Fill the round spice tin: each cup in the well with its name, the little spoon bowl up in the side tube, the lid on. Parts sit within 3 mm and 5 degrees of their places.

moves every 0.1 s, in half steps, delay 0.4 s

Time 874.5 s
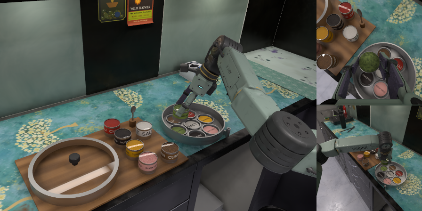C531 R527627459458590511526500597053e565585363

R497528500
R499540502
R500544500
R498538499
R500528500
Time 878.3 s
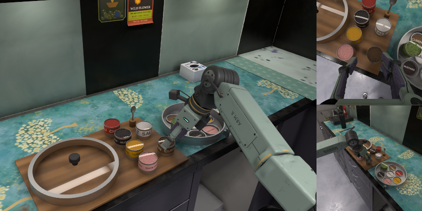C531 R517631421462590522551500586064e575597326

R499536502
R500530500
R498526499498498499482
R495526496
R495522496
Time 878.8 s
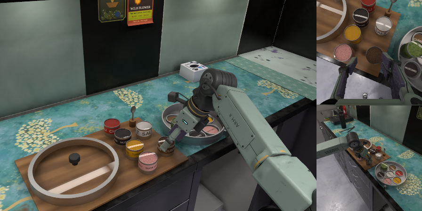C531 R517636422462590522551500586064e574599327

R496522495
hold
hold
R496508495
R496494495494500498514
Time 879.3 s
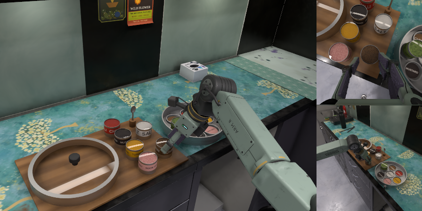C531 R517637423462589524550498586050e574601326

R494480501
R492468511
R487472518
R482486521
R486494515
